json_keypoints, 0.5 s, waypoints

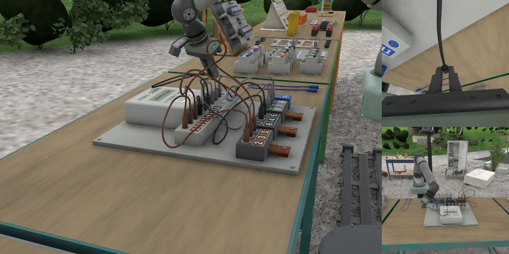R 577 136 890, -22 -45 -86, 89 -46 2, 12. Base. Camera 195 1307 1170, 34 -87 -35, -93 -36 -1
{"arm": {"points": [603.2, 190.1, 994.0, 563.2, 142.9, 890.0, 591.2, 128.5, 890.5]}, "base": [0.0, 0.0, 0.000]}

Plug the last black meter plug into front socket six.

{"arm": {"points": [574.1, 209.6, 1118.0, 556.3, 161.4, 1009.1, 571.6, 149.3, 1013.8]}, "base": [0.0, 0.2, 0.000]}
